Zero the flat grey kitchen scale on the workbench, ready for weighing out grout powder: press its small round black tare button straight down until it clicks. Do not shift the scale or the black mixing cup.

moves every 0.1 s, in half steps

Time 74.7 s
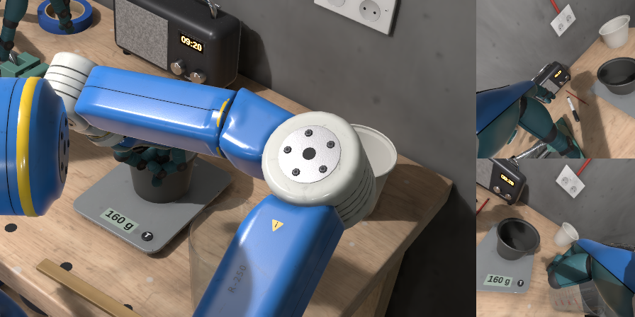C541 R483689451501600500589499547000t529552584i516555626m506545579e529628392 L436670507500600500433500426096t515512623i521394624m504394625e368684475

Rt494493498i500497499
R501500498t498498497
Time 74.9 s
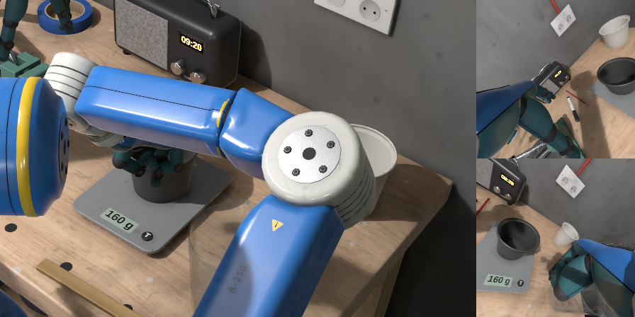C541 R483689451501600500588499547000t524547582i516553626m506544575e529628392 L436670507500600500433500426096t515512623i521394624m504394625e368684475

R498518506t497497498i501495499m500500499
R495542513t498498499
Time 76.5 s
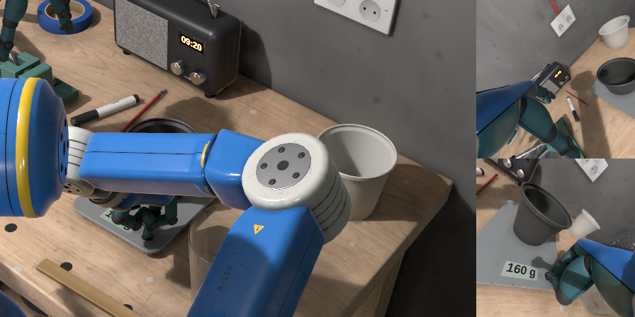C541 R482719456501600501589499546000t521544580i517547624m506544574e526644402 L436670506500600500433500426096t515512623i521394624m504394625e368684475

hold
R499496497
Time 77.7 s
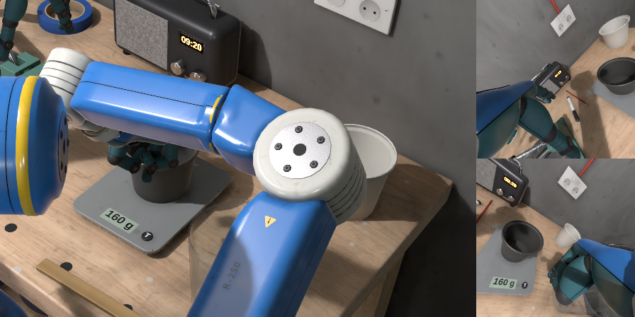C541 R481689454500600500588500547000t521544580i517548625m506544574e527629394 L436670507500600500433500426096t515512623i521394624m504394625e368684475

hold
hold
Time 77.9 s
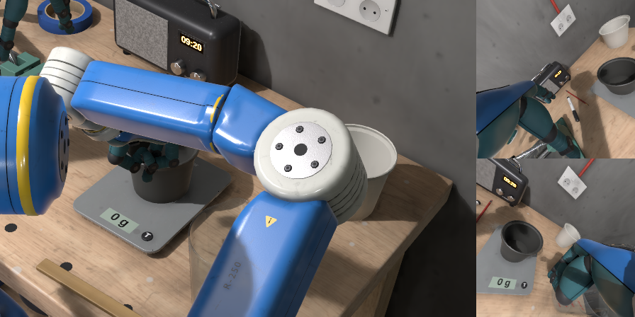C541 R481689454500600500589500547000t521544580i517548625m506544574e527628394 L436670507500600500433500426096t515512623i521394624m504394625e368684475

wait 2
Rt499500508i499509502m500500504
Rt498492529i499528504m499501520
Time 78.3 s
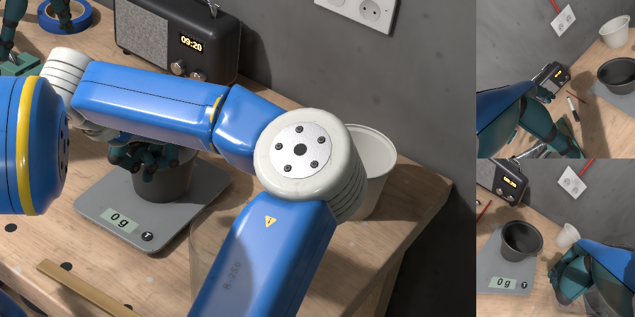C541 R481689454500600500589500546000t521544580i517548625m506544574e527629394 L436670507500600500433500426096t515512623i521394624m504394625e368684475

Rt495468543i500543503m498522542
Rt495449534i502549498m498555545
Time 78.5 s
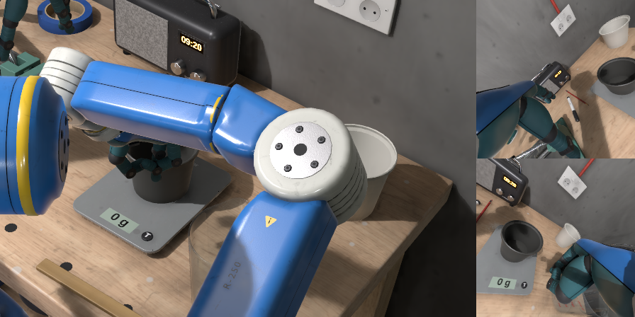C541 R481689454500600500589500546005t519537608i516569629m505545596e527629394 L436670507500600500433500426096t515512623i521394624m504394625e368684475

Rt496454516i505534496m499554530
Rt498470501i502520496m500538510
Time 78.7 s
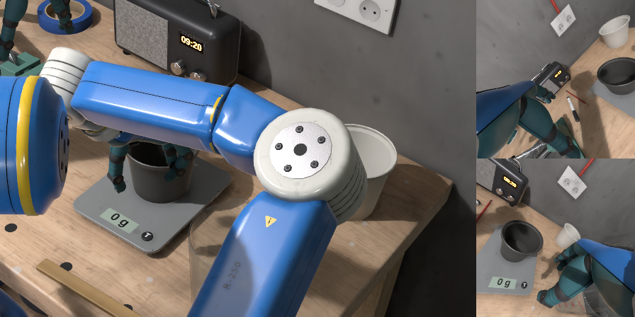C541 R481689454500600500589500546061t516508625i518592628m504576623e527629394 L436670507500600500433500426096t515512623i521394624m504394625e368684475

Rt500487498i503510497m500519500
hold
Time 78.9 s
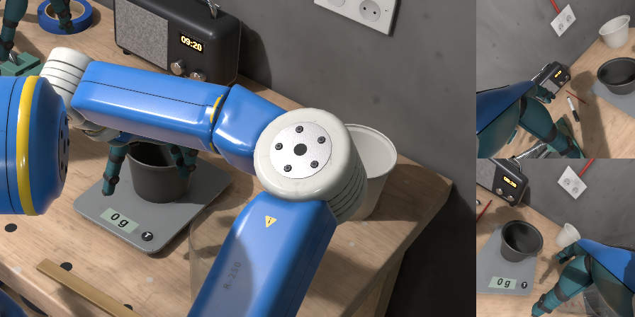C541 R481689454500600500589500546096t515490624i520604625m504601626e527629394 L436670507500600500433500426096t515512623i521394624m504394625e368684475

hold
Rt500499500
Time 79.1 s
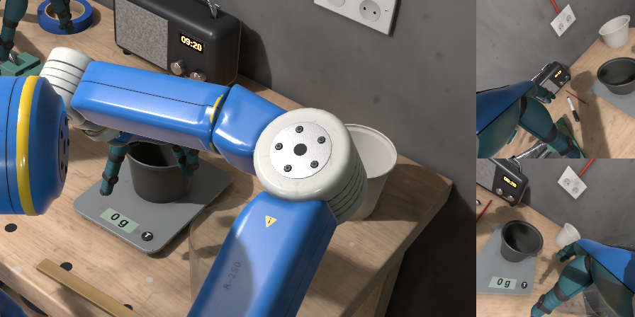C541 R481689454500600500589500546096t515488623i521605624m504605625e527629394 L436670507500600500433500426096t515512623i521394624m504394625e368684475

hold
hold
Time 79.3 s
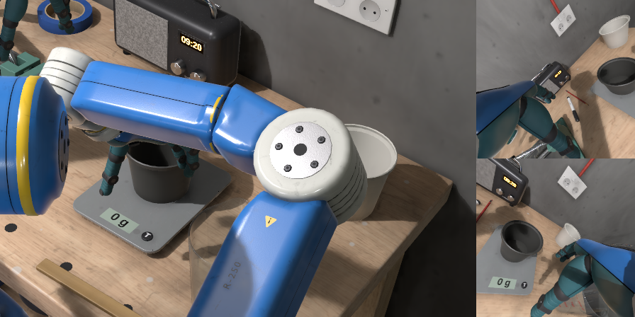C541 R481689454500600500589500546096t515488623i521606624m504606625e527629394 L436670507500600500433500426096t515512623i521394624m504394625e368684475

hold
hold
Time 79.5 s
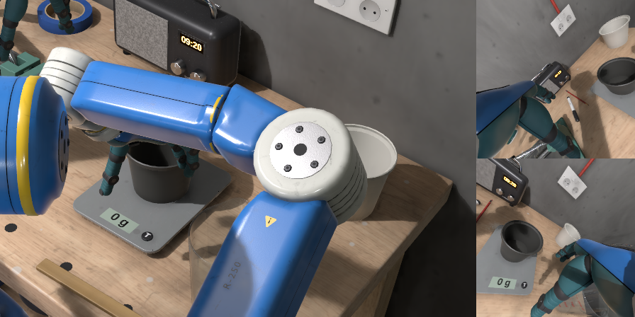C541 R481689454500600500589500546096t515488623i521606624m504606625e527629394 L436670507500600500433500426096t515512623i521394624m504394625e368684475

hold
hold
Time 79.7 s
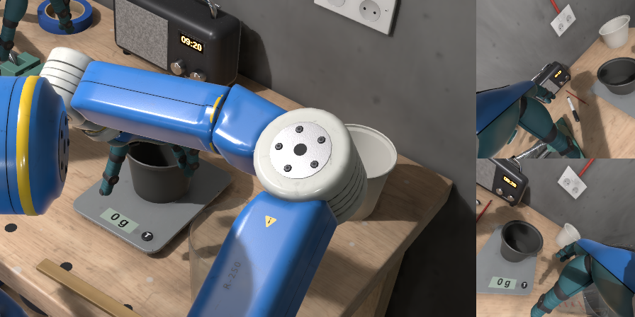C541 R481689454500600500589500546096t515488623i521606624m504606625e527629394 L436670507500600500433500426096t515512623i521394624m504394625e368684475

done
